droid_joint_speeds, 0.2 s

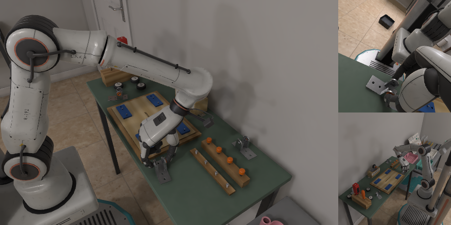R joints 18 16 104 -45 120 133, 411 -152 44, -1 0 -100, -98 19 1, 20, tips 22 38 176, 22 98 178, 9 61 101, -14 57 90, -30 56 81. Torso joints 356. Base. Camera 185 -621 665, 39 68 -62, 85 -52 -3

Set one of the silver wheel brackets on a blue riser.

[0.00, -0.03, -0.05, -0.08, 0.13, -0.08, 0.96, 0.001, 0.008, 0.004, 0.000, 0.000, 0.000, 0.000, -0.002, -0.019, 0.000, 0.000, -0.019, 0.002, 0.002, -0.013, 0.000, 0.000, 0.000, 0.00]
